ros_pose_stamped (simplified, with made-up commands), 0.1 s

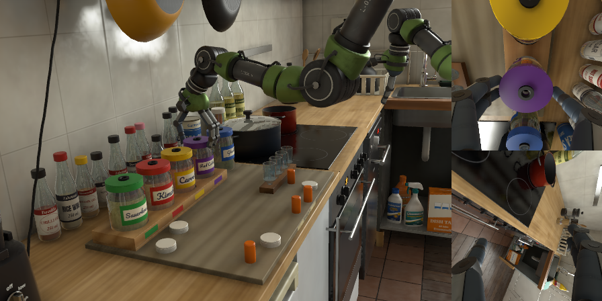R 352 -424 229, 61 -44 -65, 53 -38 76, 126, tips 0 -75 146, 12 74 147, -12 74 147. L 670 171 139, 0 0 -100, 99 11 0, 77, tips 0 47 144, 12 -47 146, -12 -47 146. Base. Camera -113 1100 460, 57 -77 -28, -81 -58 -6
right_pose: {position: {x: 0.3516, y: -0.4237, z: 0.2290}, orientation: {x: 0.809, y: 0.414, z: 0.189, w: 0.372}}
right_gripper: {position: 0.1261}
right_thumb: {thumb_x: 0.0000, thumb_y: -0.0749, thumb_z: 0.1456}
right_index: {index_x: 0.0115, index_y: 0.0737, index_z: 0.1467}
right_middle: {middle_x: -0.0115, middle_y: 0.0737, middle_z: 0.1467}
left_pose: {position: {x: 0.6700, y: 0.1713, z: 0.1388}, orientation: {x: -0.666, y: -0.746, z: -0.001, w: 0.001}}
left_gripper: {position: 0.0774}
left_thumb: {thumb_x: 0.0000, thumb_y: 0.0472, thumb_z: 0.1443}
left_index: {index_x: 0.0115, index_y: -0.0472, index_z: 0.1460}
left_middle: {middle_x: -0.0115, middle_y: -0.0474, middle_z: 0.1458}
base: {forward: 0.0000, left: 0.0000, turn_left: 0.000}

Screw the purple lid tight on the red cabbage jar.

right_pose: {position: {x: 0.3522, y: -0.4234, z: 0.2291}, orientation: {x: 0.809, y: 0.414, z: 0.189, w: 0.372}}
right_index: {index_x: 0.0115, index_y: 0.0736, index_z: 0.1467}
right_middle: {middle_x: -0.0115, middle_y: 0.0736, middle_z: 0.1468}
left_pose: {position: {x: 0.6696, y: 0.1717, z: 0.1427}, orientation: {x: -0.671, y: -0.742, z: -0.001, w: 0.001}}
left_gripper: {position: 0.0831}
left_thumb: {thumb_x: 0.0000, thumb_y: 0.0506, thumb_z: 0.1443}
left_index: {index_x: 0.0115, index_y: -0.0507, index_z: 0.1460}
left_middle: {middle_x: -0.0115, middle_y: -0.0509, middle_z: 0.1458}
base: {forward: 0.0001, left: 0.0000, turn_left: 0.000}
